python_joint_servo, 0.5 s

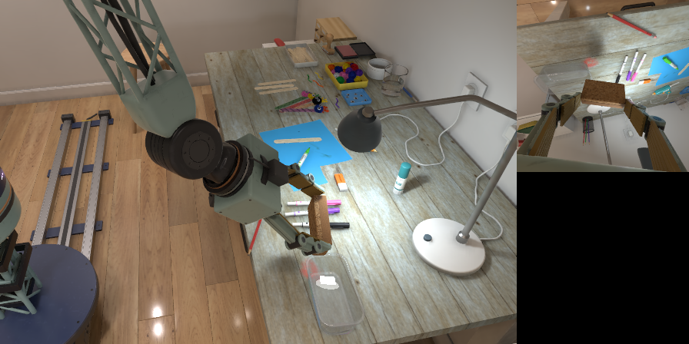R joints 33 48 111 115 31 -127, 870 -362 166, 69 10 -72, 16 94 29, 108. Torso joints 150. Camera 657 -858 766, 14 73 -67, 98 -19 0
arm.servo_j([0.579, 0.835, 1.930, 2.008, 0.535, -2.210])
arm.gripper.move(0.108)
torso.move(0.150)

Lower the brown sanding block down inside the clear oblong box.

arm.servo_j([0.623, 0.872, 1.865, 2.177, 0.486, -2.635])
arm.gripper.move(0.099)
